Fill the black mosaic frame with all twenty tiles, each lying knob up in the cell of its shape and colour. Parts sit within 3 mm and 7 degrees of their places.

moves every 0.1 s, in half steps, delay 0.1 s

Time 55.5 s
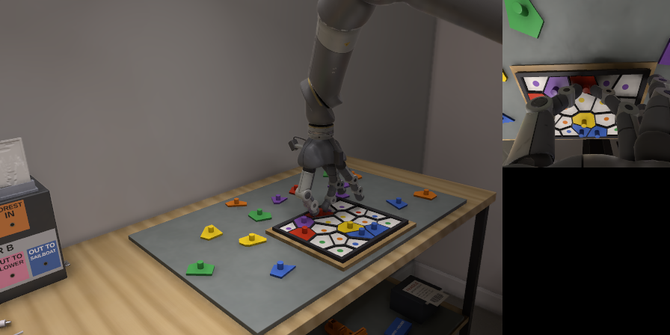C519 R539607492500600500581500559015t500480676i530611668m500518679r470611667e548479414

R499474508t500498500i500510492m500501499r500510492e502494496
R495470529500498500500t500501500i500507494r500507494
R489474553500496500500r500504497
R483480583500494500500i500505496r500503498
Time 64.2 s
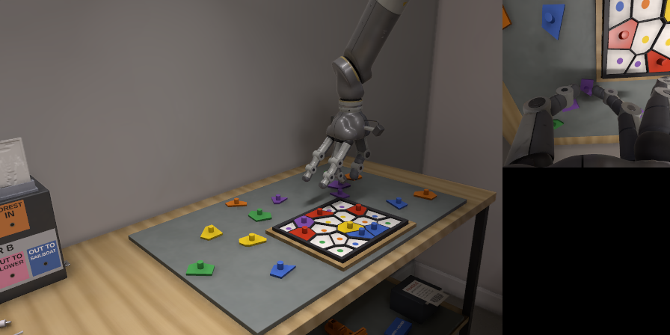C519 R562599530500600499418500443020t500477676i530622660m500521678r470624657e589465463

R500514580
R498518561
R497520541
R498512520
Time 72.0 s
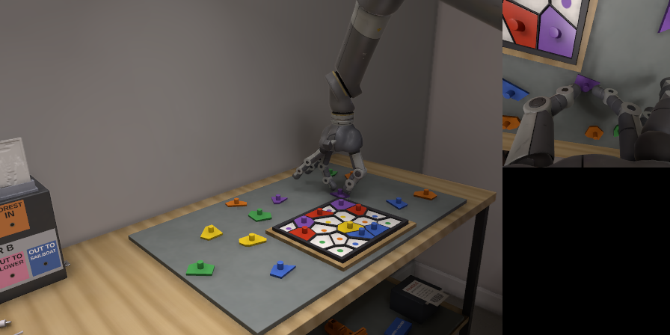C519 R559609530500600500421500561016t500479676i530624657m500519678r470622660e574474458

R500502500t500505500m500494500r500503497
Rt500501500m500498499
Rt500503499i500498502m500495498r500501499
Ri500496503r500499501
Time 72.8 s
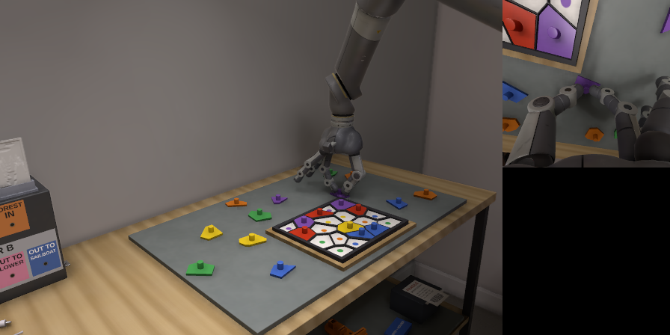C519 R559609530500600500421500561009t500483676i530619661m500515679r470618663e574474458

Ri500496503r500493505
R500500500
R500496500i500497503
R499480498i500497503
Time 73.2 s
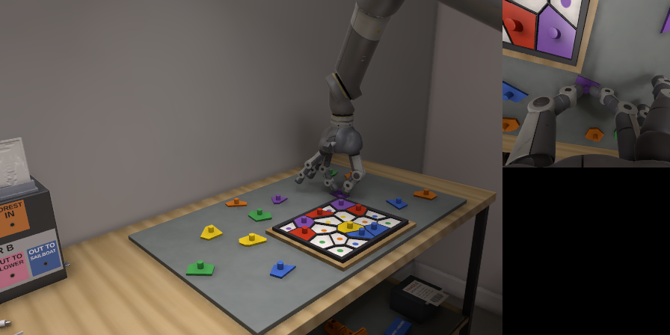C519 R559609530500600500421500561009t500483676i530615664m500515679r470611667e574474458

R495464494500504500500i500496503e494482479
R483460475500518500500e483478463
R466464455499534498500e474474449
R450470435499552498500
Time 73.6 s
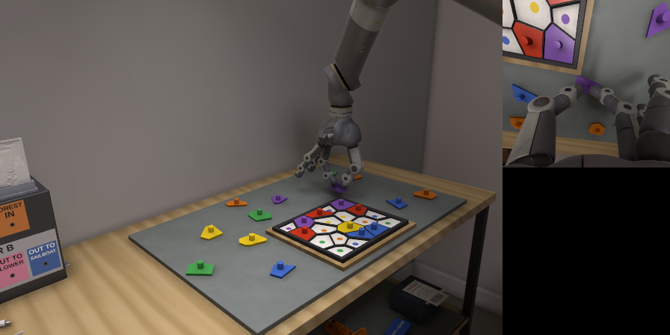C519 R555601525500600500430500571009t500483676i530611668m500515679r470611667e571469450

R437480419500564500500
R430490407500570500500
R425494404499574498500
R425498404499576498500e448512401
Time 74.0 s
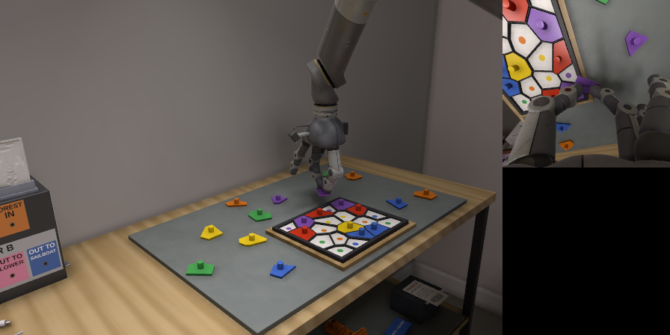C519 R540598505500600500476500597009t500483676i530611668m500515679r470611667e561466432

R428502404500576500500
R432502409500572500500
R439504418500564500500
R450512435500552500500
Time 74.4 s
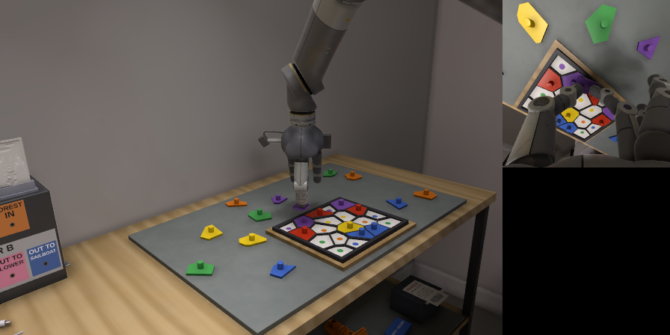C519 R524599485500600501530499595009t500483676i530611668m500515679r470611667e552470411

R464520452498538501500
R479524474498522501500
R490526488500510500500
R496518495
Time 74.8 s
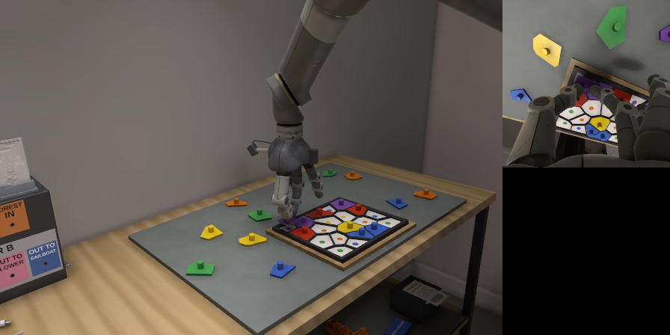C519 R519604478500600501549499587009t500483676i530611668m500515679r470611667e549475404

hold
R501500502498500501500
hold
hold
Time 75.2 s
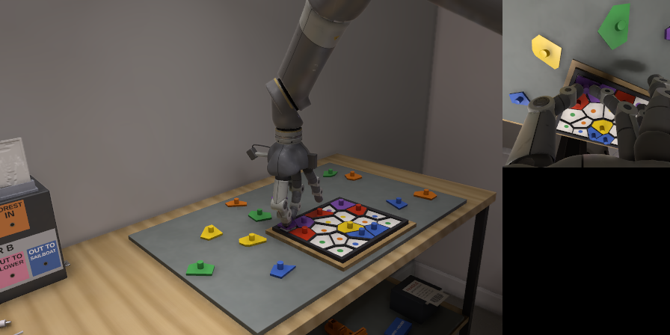C519 R519604478500600500549500587009t500483676i530611668m500515679r470611667e548475405

R502502499
R502506499500502500500
R501510502
R501510502
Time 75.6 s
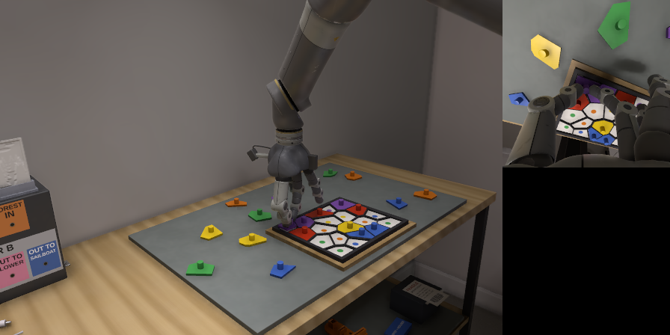C519 R519606478500600500550500587009t500483676i530611668m500515679r470611667e548476405

R500506500
hold
hold
R500502500t500502499m500497499
Rt500499500m500499500
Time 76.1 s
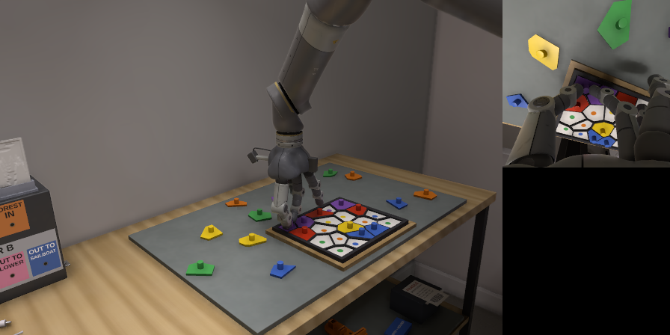C519 R519607478500600500550500587011t500481676i530611668m500516679r470611667e548477405

R500502500t500498500m500502500
Rt500497500m500503500
R500500500t500496500m500504500
R500498500t500494500i500504497m500506500r500504497
R497486500i500509494r500509494e498500488
R492474499500498500500t500498500i500510492r500510492e501494489
R472472500500492500500i500508493m500500499r500508493
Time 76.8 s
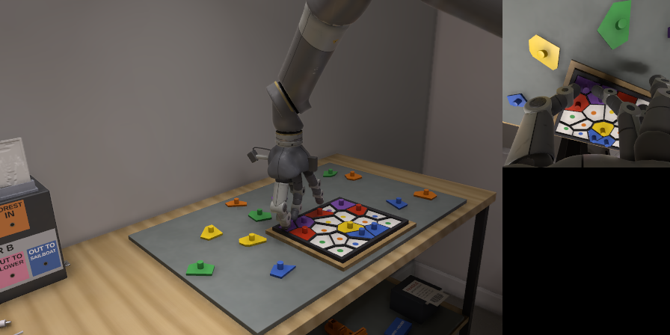C519 R518605478500600500550500587022t500476676i530617663m500522679r470618663e548476404

R447474504500484500500i500505495r500504496
R423480506500478497500t500501500i500504497r500505496
R403486504500472500500
R390494504500468500500r500505496
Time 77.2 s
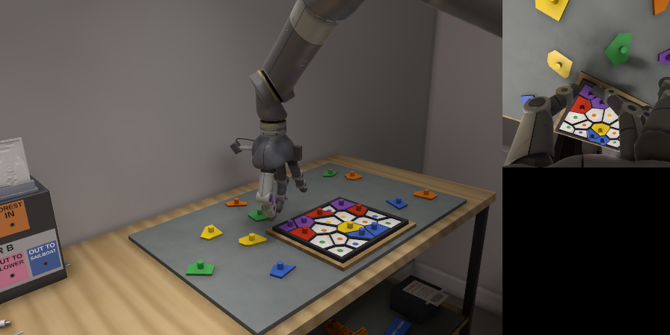C519 R508600478500600500540500592021t500476676i530624657m500521678r470619662e547478405

R387500506500468500500r500504496
R393508504500470500500r500502498
R404514503500474503500
R430520502500480503500
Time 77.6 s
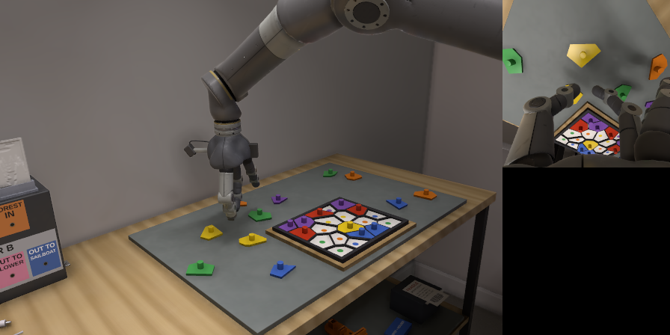C519 R481600479502600500514500599020t500477676i530624657m500521678r470624657e542494414

R454522504500486503500
R477514503
hold
hold
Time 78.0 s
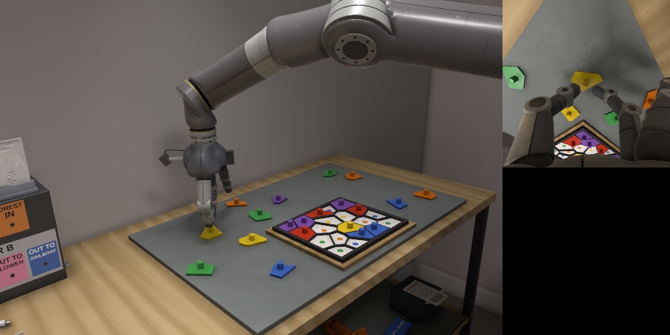C519 R472603480501600500506500600020t500477676i530624657m500521678r470624657e542501418

hold
R500514500
R500526500
R500528500
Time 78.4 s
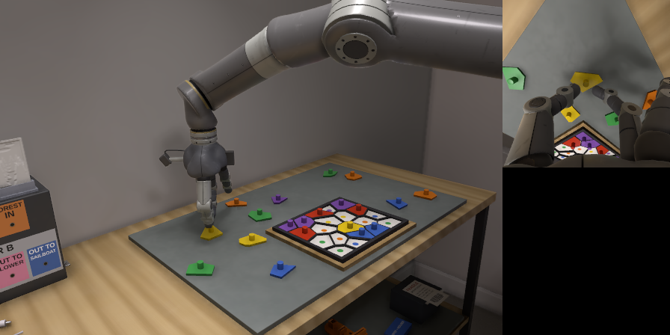C519 R472605480500600500506500600020t500477676i530624657m500521678r470624657e541502419

R500522500t500505499m500497500
R500512500t500506499m500496500
R501506502t500506500
Rt500505500m500496500
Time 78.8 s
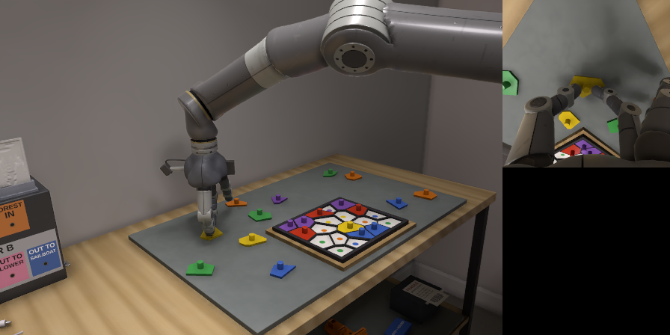C519 R472609480500600500506500600016t500480676i530624657m500519678r470624657e541504419

Rt500504500m500496500
Rt500501500m500499500
Rt500502499i500497502m500496498r500497503
Ri500495504r500494505
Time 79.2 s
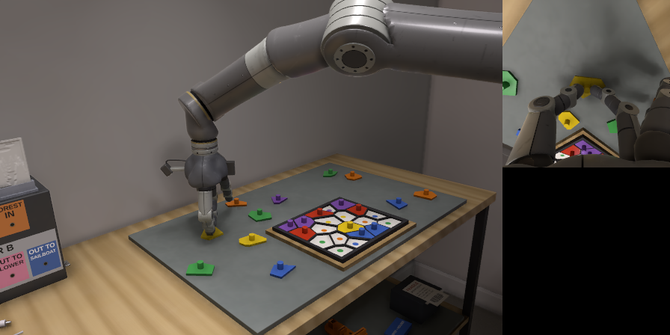C519 R472609480500600500506500600010t500483676i530623658m500517678r470624657e541504419

Rt500504499i500493506m500495499r500493506
Ri500493505m500495499
Ri500492506r500495504
Rt500503499
